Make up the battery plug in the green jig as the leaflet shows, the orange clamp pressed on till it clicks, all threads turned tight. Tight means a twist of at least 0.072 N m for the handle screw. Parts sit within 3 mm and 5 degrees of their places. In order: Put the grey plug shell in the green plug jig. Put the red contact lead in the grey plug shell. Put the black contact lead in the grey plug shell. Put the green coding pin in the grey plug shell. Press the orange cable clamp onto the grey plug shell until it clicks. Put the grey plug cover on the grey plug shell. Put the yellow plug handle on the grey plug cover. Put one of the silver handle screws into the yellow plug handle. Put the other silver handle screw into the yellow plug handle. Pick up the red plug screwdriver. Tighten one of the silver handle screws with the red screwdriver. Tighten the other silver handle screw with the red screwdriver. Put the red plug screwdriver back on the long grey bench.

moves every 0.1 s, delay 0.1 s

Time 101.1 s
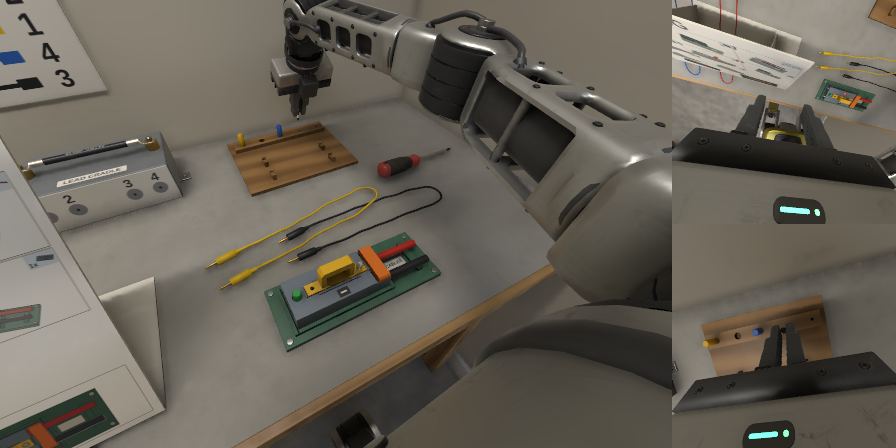C547 R478575408482591537590500544008e535531334 L434511284500600500586500550050e408471218 E470547

R506482460499516499500
R507492452499520499500
R508497445499523500500
R508500440499525500500
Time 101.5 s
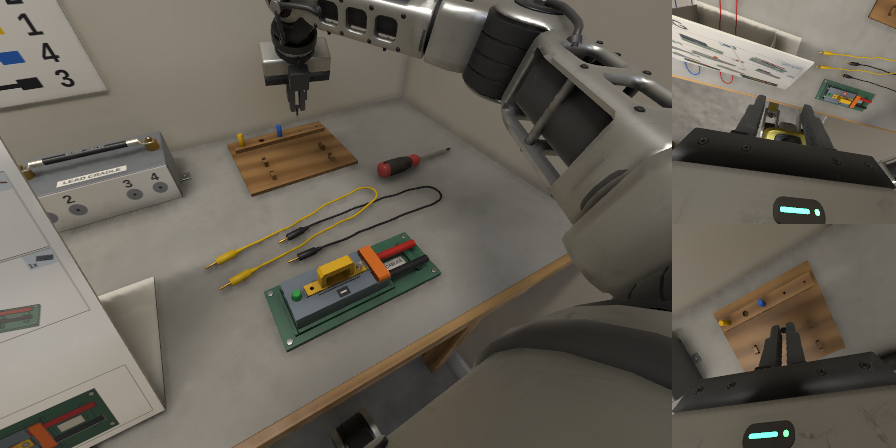C547 R480567390492591540598500519008e547525335 L434511284500600500586500550050e408471218 E470547

R508501439499525500500
R508501439499525500500
R508501438499526500500
R508501438499526500500e491485499
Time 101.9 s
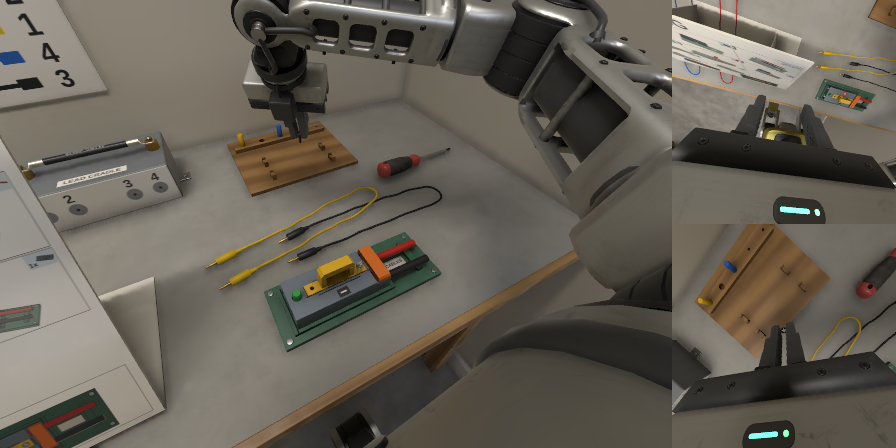C547 R484567364507591541598501482008e552524335 L434511284500600500586500550050e408471218 E470547

R507501438499525499500e487471497
R508501437499525499500e483463494
R508501436499526500500e481461491
R507501436498526500500e477461488
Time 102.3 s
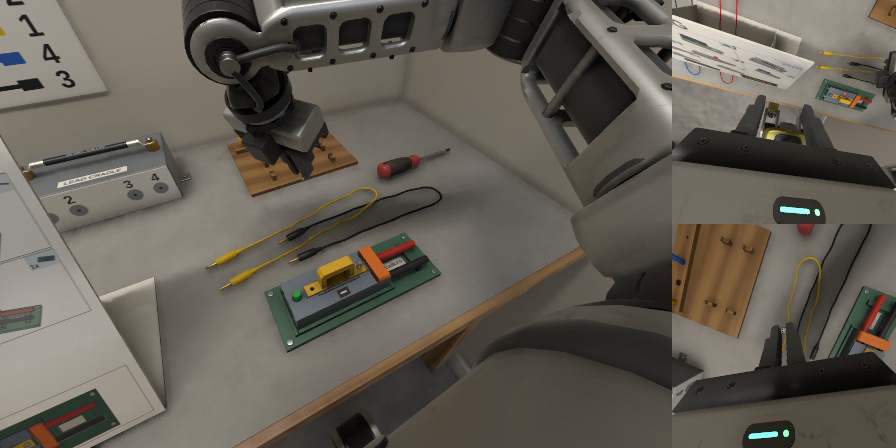C547 R488568337522591536585501447008e547514333 L434512284500600500586500550050e408471218 E470547

R507501436498526500500e475472489
R507501437499525500500e474484491
R507503439499525500500
R505511451499520500500
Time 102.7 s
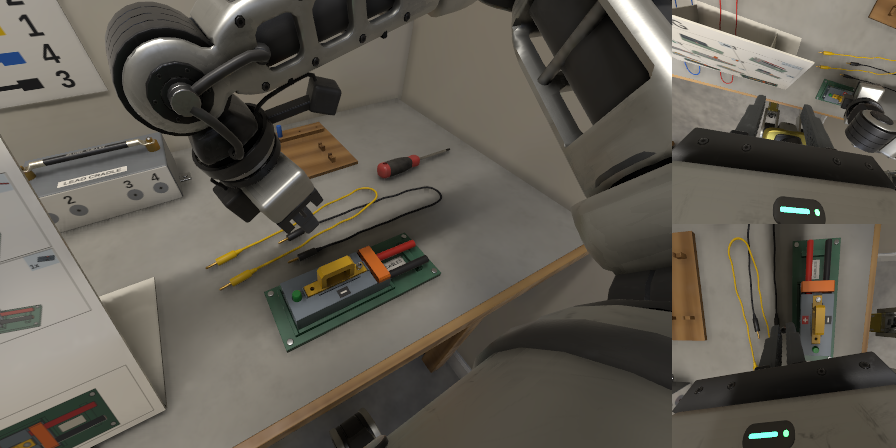C547 R491568310532591525559501419008e537502329 L434512284500600500586500550050e408471218 E470547

R502522470498512500500
R500524487
R499516496499501500500
R500507499
